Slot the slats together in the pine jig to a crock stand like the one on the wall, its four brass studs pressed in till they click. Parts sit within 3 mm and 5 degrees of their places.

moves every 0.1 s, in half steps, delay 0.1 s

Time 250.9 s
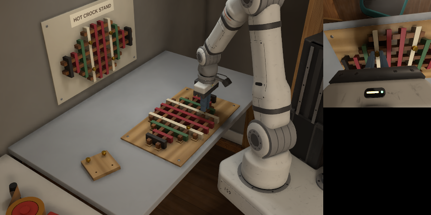C534 R537708548499600500442499419014e564578494

R500522500
R500518500
R500518500
R500518500
R500514500
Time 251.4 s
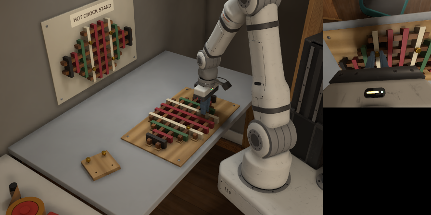C534 R537711548499600500442499419014e563579497

hold
hold
R500508500
R500502500
R500498500
R500494500
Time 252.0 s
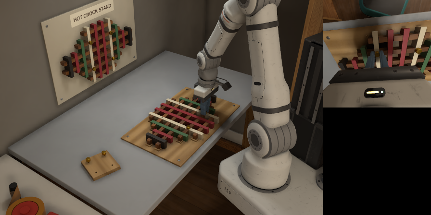C534 R537712548499600500442499419014e563579497

hold
hold
hold
R500502500
R500506500
R500506500
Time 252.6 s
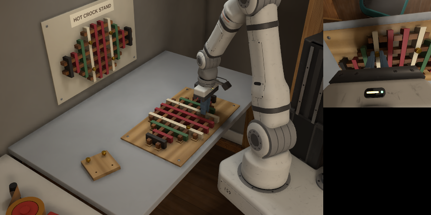C534 R537711548499600500442499419014e563579497

hold
hold
R498504500498498500513
hold
R498504500500500500500
hold
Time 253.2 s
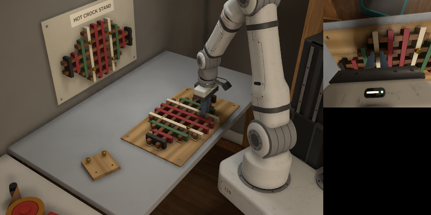C534 R537712548499600499442498418016e562579498

hold
R502502500
hold
hold
R502480500
R496460497500500500503
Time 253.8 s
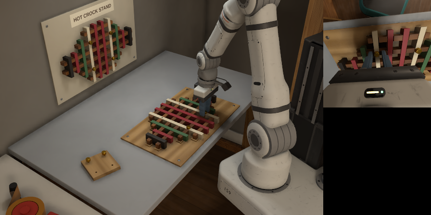C534 R537712548499600499442499419027e562579498

R469458480
R439472461
R419486452500502498500
R413494447500504500500
R408498445
